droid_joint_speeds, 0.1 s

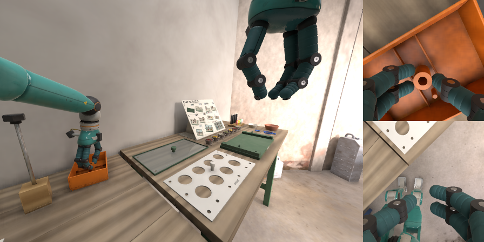R joints 102 59 -60 110 -74 102 -21, 407 -130 323, -1 0 -100, 12 -99 0, 15, tips 0 -17 146, 12 15 146, -12 15 147. L joints 86 40 -95 24 -76 72 4, 633 393 46, 0 12 -99, 100 5 1, 19, tips 0 18 146, 12 -18 147, -12 -19 147. Torso joints 467. Base. Camera 201 4 312, 98 5 -20, 5 -100 0

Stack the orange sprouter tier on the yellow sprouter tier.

[0.00, 0.00, 0.00, 0.00, 0.00, 0.00, 0.00, 0.88, 0.000, 0.000, 0.000, 0.000, 0.000, 0.000, 0.000, 0.000, 0.000, 0.00, -0.01, 0.01, -0.04, 0.01, 0.01, -0.03, 1.00, 0.000, 0.000, 0.000, 0.000, 0.019, 0.000, 0.000, 0.021, 0.000, 0.000, 0.000, 0.000, 0.00]
